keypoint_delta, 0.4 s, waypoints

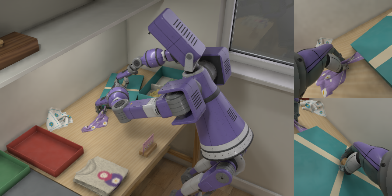R -166 1243 1983, -4 100 -4, -99 -3 15, 14, tips 17 36 122, 22 61 124, 4 68 124, -12 62 121. L -265 1261 1734, -3 100 2, 96 4 -27, 0, tips 24 -41 124, 22 -55 127, 2 -47 125, -12 -47 122. Base. Camera 1281, 0 55 83, 100 0 0

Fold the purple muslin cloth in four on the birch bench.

R502515501488499502515500498t502525489i499487495m500491498r500500500 L494506490504501495495501497t496469483i497523489m503510494r500500500 B500500500
